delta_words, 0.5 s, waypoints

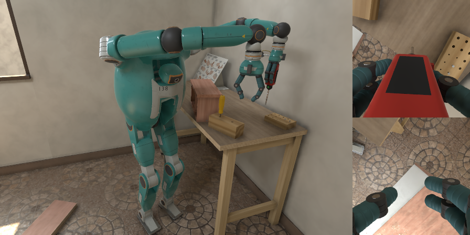R 294 280 841, 2 100 -1, 87 -2 -50, 30, tips 0 -24 146, 12 23 147, -12 23 147. L 489 274 1098, -4 100 -2, 64 4 77, 35, tips 0 25 144, 12 -27 146, -12 -26 146. Base. Camera 1325, 0 41 91, 100 -1 0

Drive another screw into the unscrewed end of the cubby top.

R right 0 open 1t500499500i500501499m500501499 L right 120 down 64 away 44 cw 3 tipright 1 close 15t500456473i500539483m500539483
